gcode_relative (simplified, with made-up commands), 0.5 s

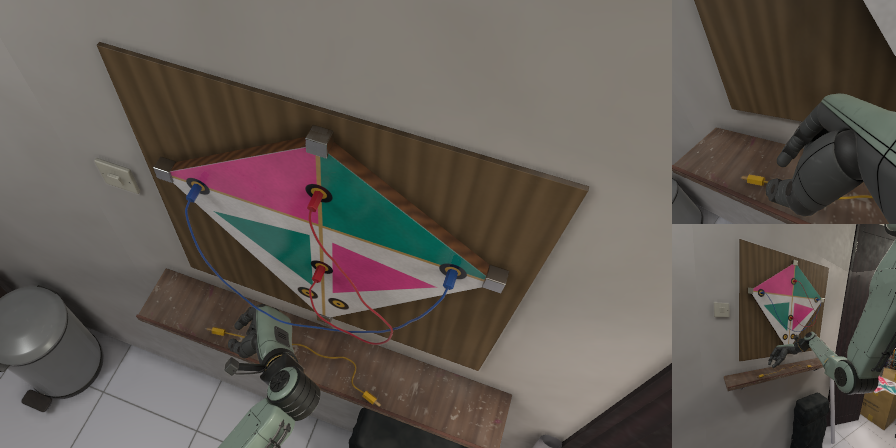R 604 -30 916, 2 66 -75, 100 0 3, 8, tips 20 36 148, 21 75 150, 8 52 90, -13 49 79. Camera 204 -341 2106, 50 14 -85, 26 -97 0

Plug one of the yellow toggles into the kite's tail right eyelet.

G91 G1 X13.8 Y1.7 Z-16.7 A0.4 B3.3 C-0.4 S8.6
